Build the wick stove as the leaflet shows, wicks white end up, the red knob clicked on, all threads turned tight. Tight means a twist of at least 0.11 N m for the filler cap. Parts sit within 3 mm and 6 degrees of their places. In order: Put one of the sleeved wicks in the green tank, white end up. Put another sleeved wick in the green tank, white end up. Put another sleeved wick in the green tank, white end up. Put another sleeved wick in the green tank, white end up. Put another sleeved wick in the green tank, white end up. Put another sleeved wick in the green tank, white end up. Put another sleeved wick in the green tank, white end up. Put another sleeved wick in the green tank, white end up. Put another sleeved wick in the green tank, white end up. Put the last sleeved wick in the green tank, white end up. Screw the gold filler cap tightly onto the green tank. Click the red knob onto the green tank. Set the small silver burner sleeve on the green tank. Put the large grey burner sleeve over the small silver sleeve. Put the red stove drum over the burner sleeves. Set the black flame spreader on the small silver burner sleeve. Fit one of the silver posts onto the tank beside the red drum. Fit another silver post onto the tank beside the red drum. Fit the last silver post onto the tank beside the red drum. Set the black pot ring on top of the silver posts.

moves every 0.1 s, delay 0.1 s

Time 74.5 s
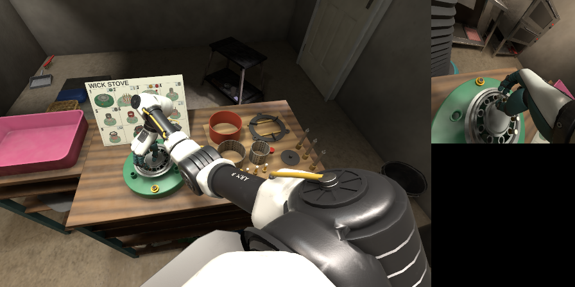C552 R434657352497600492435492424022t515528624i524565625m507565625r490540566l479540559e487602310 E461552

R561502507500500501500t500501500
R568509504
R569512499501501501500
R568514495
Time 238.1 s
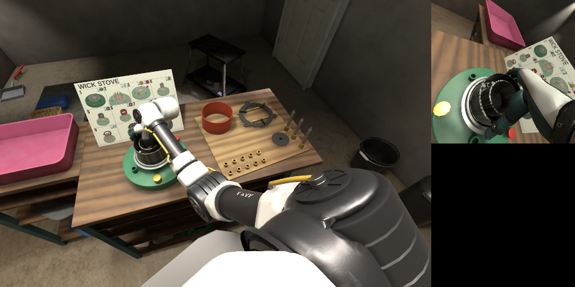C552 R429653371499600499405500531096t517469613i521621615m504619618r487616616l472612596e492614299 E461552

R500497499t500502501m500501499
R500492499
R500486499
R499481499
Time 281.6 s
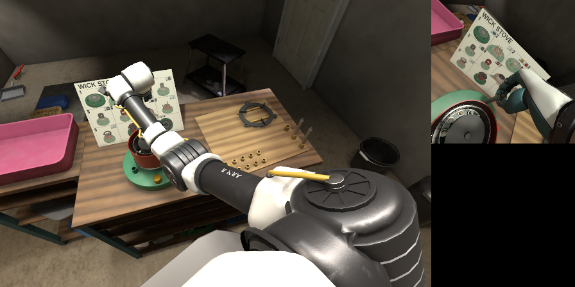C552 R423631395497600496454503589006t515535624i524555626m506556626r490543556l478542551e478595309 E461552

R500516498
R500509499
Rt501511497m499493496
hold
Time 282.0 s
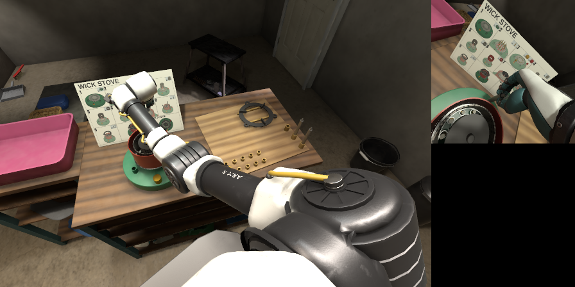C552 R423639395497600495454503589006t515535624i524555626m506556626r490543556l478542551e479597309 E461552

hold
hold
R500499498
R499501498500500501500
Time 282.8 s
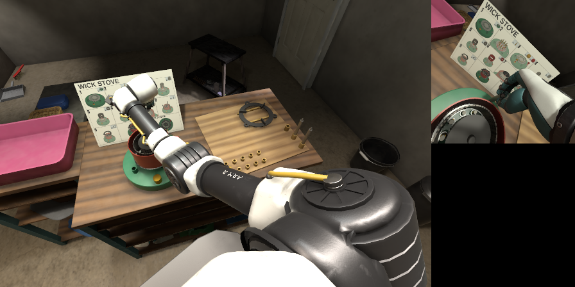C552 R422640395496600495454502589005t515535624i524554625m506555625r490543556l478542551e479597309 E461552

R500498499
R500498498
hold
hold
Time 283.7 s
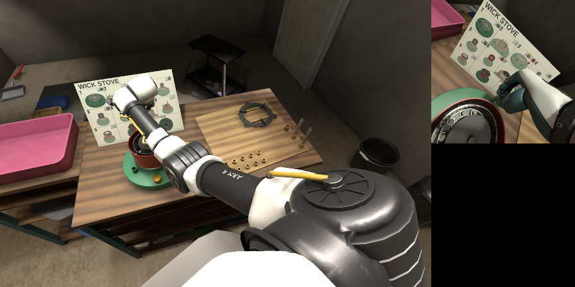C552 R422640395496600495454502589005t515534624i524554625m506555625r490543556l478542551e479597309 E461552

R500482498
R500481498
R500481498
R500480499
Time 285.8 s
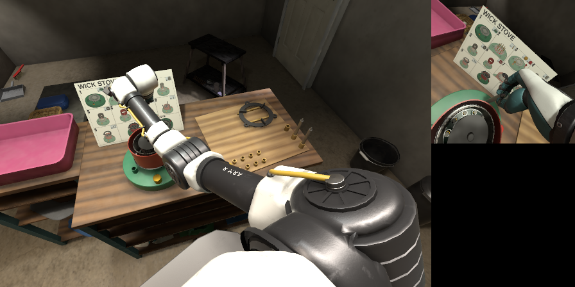C552 R422636395493599491454505589005t515535624i524554625m506555625r490543556l478542551e480595310 E461552

R500509499
hold
hold
R500498498
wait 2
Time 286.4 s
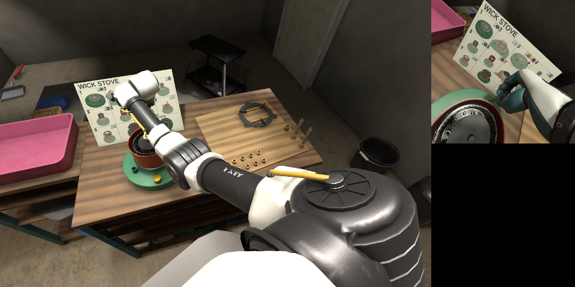C552 R422639395493599491454505589005t515535624i524554625m506555625r490543556l478542551e480596310 E461552

R500499498
R500501498499500499500
R501503498
R500503498
R500504498
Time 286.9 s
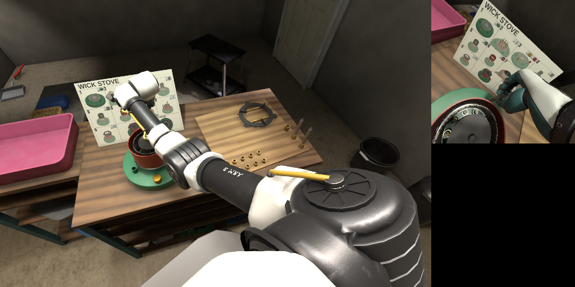C552 R422640395494599490454506589005t515535624i524554625m506555625r490543556l478542551e479595310 E461552

R500504498
R500506498
R500498499500500500500
R500497498
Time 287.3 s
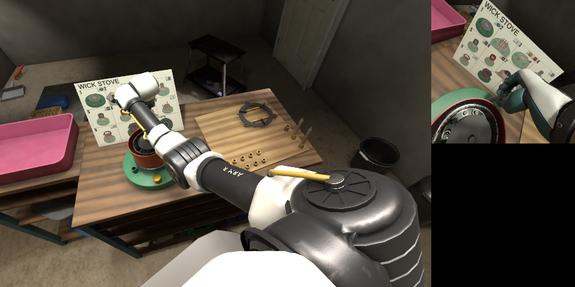C552 R422640395494599491454505589005t515535624i524554625m506555625r490543556l478542551e479595311 E461552

hold
hold
hold
hold
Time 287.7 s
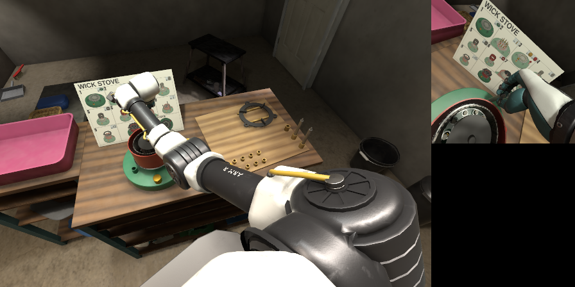C552 R422640395494599490454506589005t515535624i524554625m506555625r490543556l478542551e480595310 E461552

R501498498
R501501498
R501503498
R500505498
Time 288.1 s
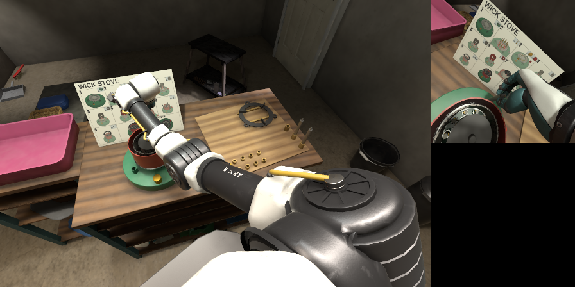C552 R422640395494599491454505589005t515535624i524554625m506555625r490543556l478542551e480596310 E461552

R500507498
R500498498
hold
hold
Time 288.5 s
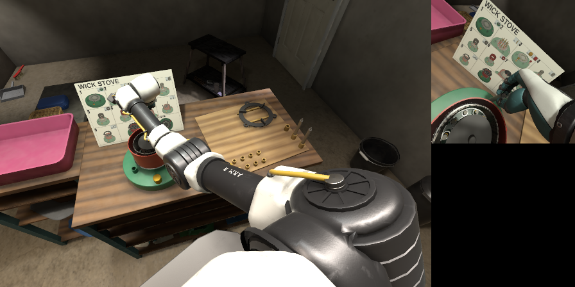C552 R422641395494599491454506589005t515535624i524554625m506555625r490543556l478542551e480595311 E461552

hold
hold
hold
R500491498
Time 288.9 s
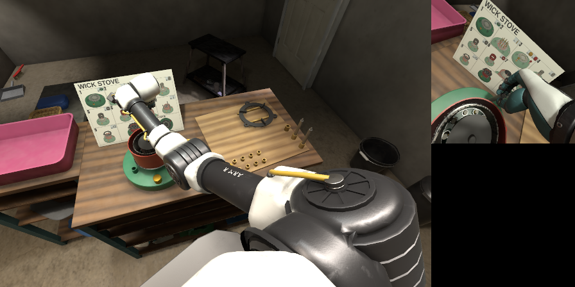C552 R423641395494599490454506589005t515535624i524554625m506555625r490543556l478542551e480596310 E461552

R500485498
R500480499500500500500
R500480499
R500480499
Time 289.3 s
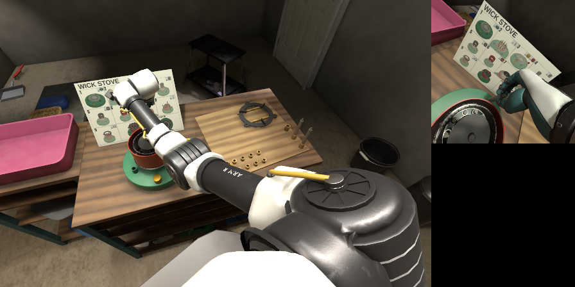C552 R423637394494599490454506589005t515535624i524554625m506555625r490543556l478542551e480595310 E461552

R500481498
R500481498
R500480498
R500480499
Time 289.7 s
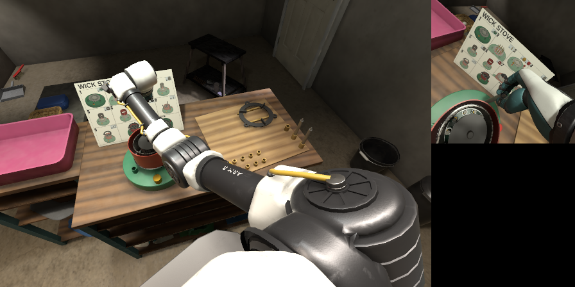C552 R423630394494599490454506589005t515535624i524554625m506555625r490543556l478542551e479594311 E461552

R500482499
R500488498
R500494498
Rt501512496m500494497
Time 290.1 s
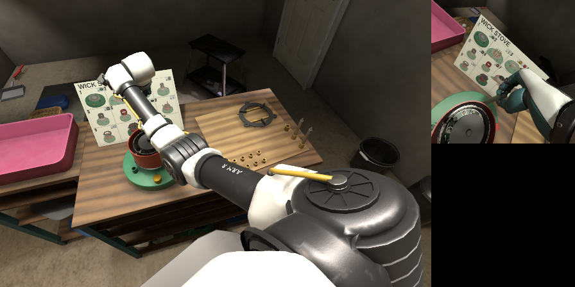C552 R423624395494599490454506589005t515535624i524554625m506555625r490543556l478542551e478593312 E461552

hold
hold
R499504498503500499500
R498510497505500498500
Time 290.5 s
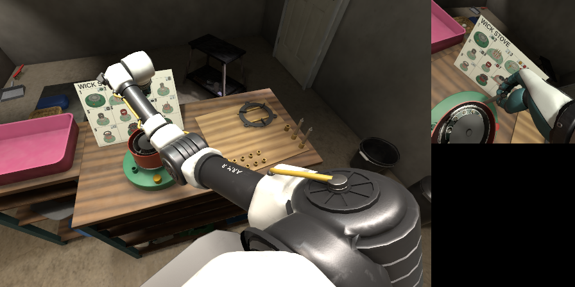C552 R423624395494599490454506589005t515535624i524554625m506555625r490543556l478542551e478592312 E461552

R498516495506500497500
R498516496505500498500
R499518497
R500520498
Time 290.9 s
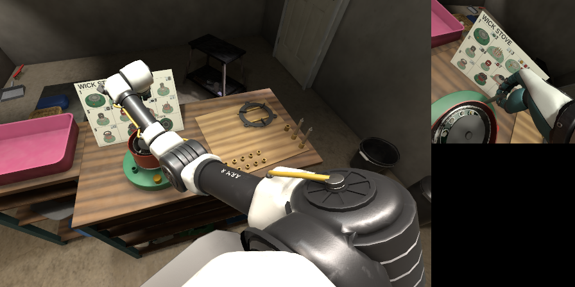C552 R422630394497600497454501589005t515535624i524554625m506555625r490543556l478542551e478596308 E461552

R500520499501500500500
R500517499
R500509498
R500502498
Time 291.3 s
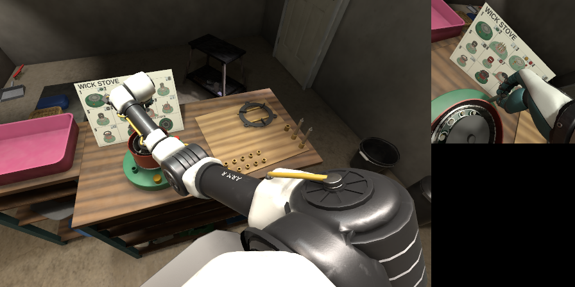C552 R422638394497600498454500589005t515535624i524554625m506555625r490543556l478542551e479597307 E461552

hold
hold
hold
R500499498
R500501499500500499500
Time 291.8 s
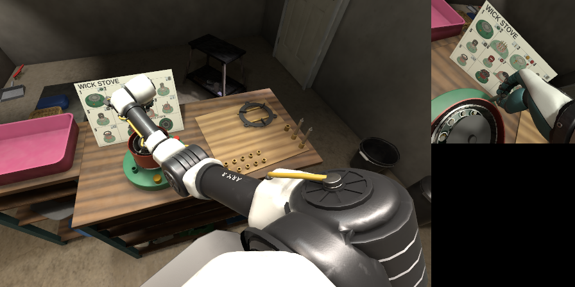C552 R422639394497600498454500589005t515535624i524554625m506555625r490543556l478542551e479598307 E461552

R500503499
R500503499
R500504498
R500504498
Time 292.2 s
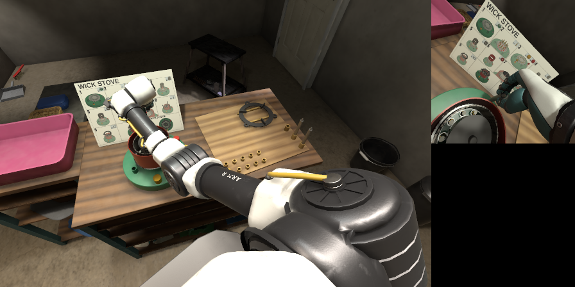C552 R422641394498600498454501589005t515535624i524554625m506555625r490543556l478542551e479598307 E461552

R500504498
R500506498
R500498499500500500500
R500498498
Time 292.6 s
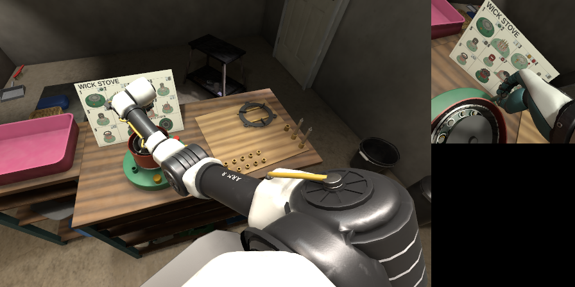C552 R422641395497600499454500589005t515535624i524554625m506555625r490543556l478542551e478597308 E461552

hold
hold
hold
hold
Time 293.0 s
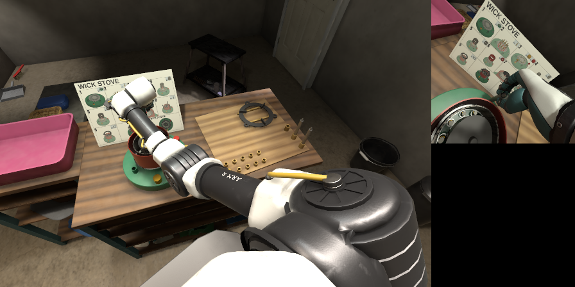C552 R422641394497600498454500589005t515535624i524554625m506555625r490543556l478542551e479598307 E461552

R501492498
R501486498
R500480499500500500500
R499480499
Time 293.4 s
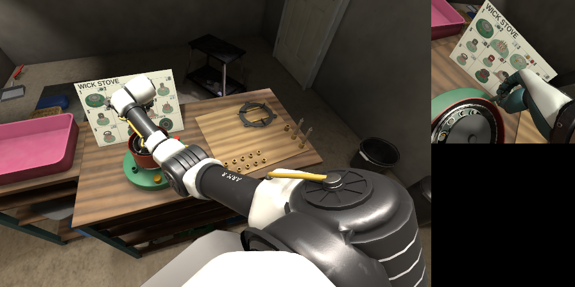C552 R422638394497600498454500589005t515535624i524554625m506555625r490543556l478542551e479598307 E461552

R499480499
R500480498
R500480498
R500480499
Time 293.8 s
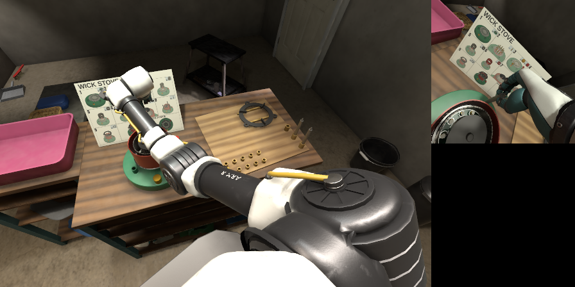C552 R422632394497600498454501589005t515535624i524554625m506555625r490543556l478542551e478596308 E461552

R500481499
R500481499
R500487498
hold
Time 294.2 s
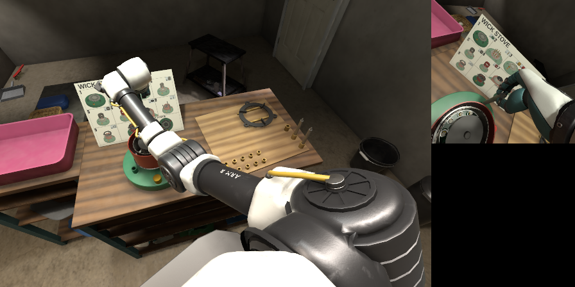C552 R422625394497600498454501589005t515535624i524554625m506555625r490543556l478542551e477595308 E461552

hold
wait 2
R500504500501500499500
R501510500502500499500
R501515500503500499500
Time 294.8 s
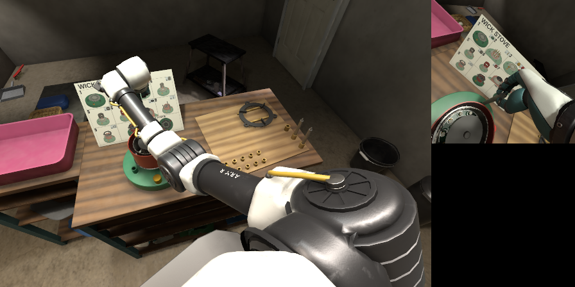C552 R422626394498600499454500589005t515535624i524554625m506555625r490543556l478542551e477595308 E461552

R501516499
R500518499502500500500
R500519499
R501519498
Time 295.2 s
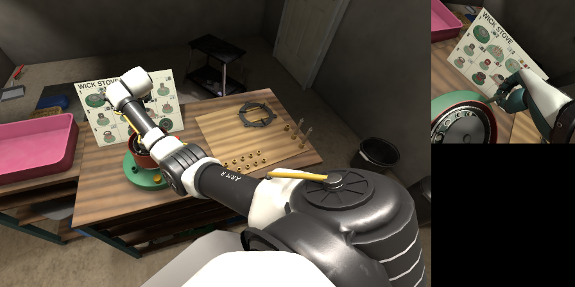C552 R422633395499600501454498589005t515535624i524554625m506555625r490543556l478542551e478597307 E461552

R501515499
R500509498
hold
hold
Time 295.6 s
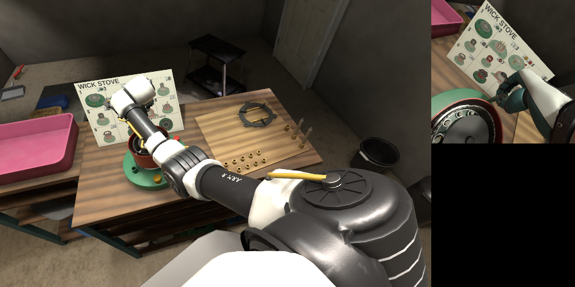C552 R422639395499600501454498589005t515535624i524554625m506555625r490543556l478542551e479598307 E461552

R500498499
hold
R500498499
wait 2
R500499498
R500501498
R500503498
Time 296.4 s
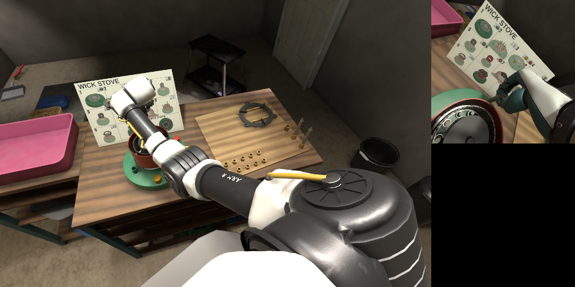C552 R422639395498600501454498589005t515535624i524554625m506555625r490543556l478542551e479598306 E461552

R500504498
R500504499
R500504499
R500503499
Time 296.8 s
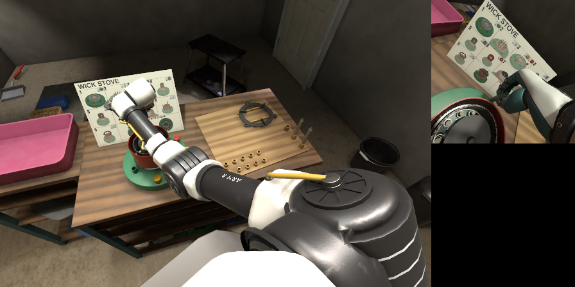C552 R422641395498600502454498589005t515535624i524554625m506555625r490543556l478542551e479598307 E461552

R500505498
R500498498
hold
Rt500512496i498494498m500494498
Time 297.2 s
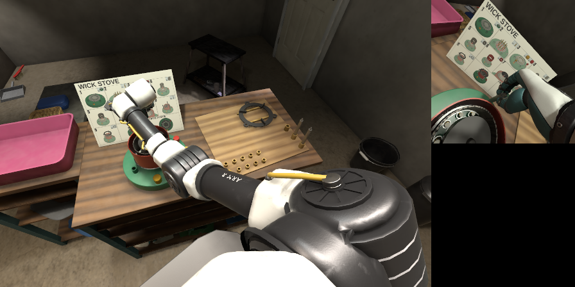C552 R422641395498600502454498589005t515535624i524554625m506555625r490543556l478542551e479598307 E461552

hold
hold
hold
R501496498500502500500
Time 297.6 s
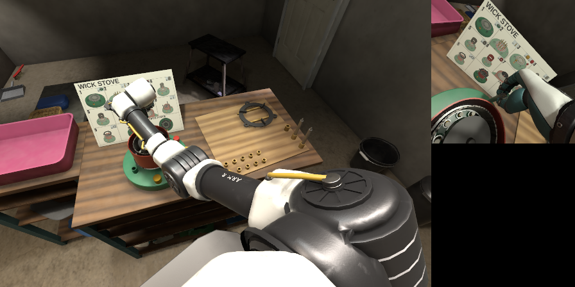C552 R422641395498600501454498589005t515535624i524555626m506556625r490543556l478542551e479598307 E461552

R500493498500505500500
R500493498500510500500
R499494499501514500500
R500496498500516500500
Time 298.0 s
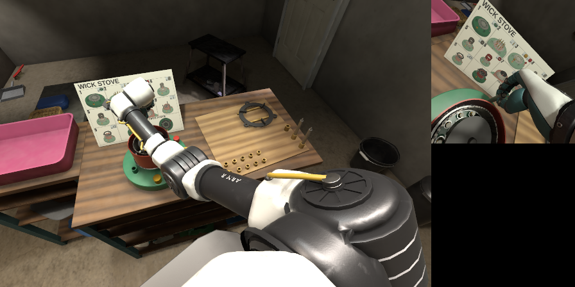C552 R422640395498600501460498592005t515535624i524555626m506556626r490543556l478542551e478598306 E461552

R499496498500516500500
R500497499500516500500
R500498499501516499500
R500498499501515499500
